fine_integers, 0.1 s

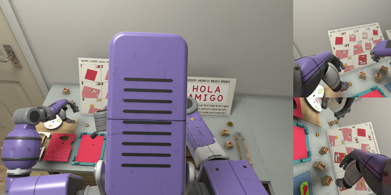R 528 55 106, 20 -51 -84, 93 37 0, 37, tips 15 21 124, 23 73 125, 6 73 125, -10 40 66. L 538 258 131, 7 -45 -89, -98 14 -14, 41, tips 15 -19 124, 24 -75 125, 6 -75 125, -10 -40 66. Base. Camera -55 28 894, 66 -11 -74, -11 -99 5
52784,5512,10604,14792,21700,-4371,3694,1519,2085,12443,2334,7260,12511,600,7298,12490,-1004,4030,6644,53848,25767,13103,18234,-21686,5827,4068,1510,-1890,12400,2370,-7465,12521,604,-7451,12515,-996,-4022,6593,0,0,0

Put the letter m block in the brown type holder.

52865,5480,10559,14795,21705,-4378,3655,1524,2093,12496,2346,7262,12499,601,7225,12487,-1004,4028,6619,53926,25736,13057,18233,-21680,5821,4077,1520,-1919,12431,2379,-7400,12530,628,-7421,12524,-996,-4021,6586,982,3582,-151
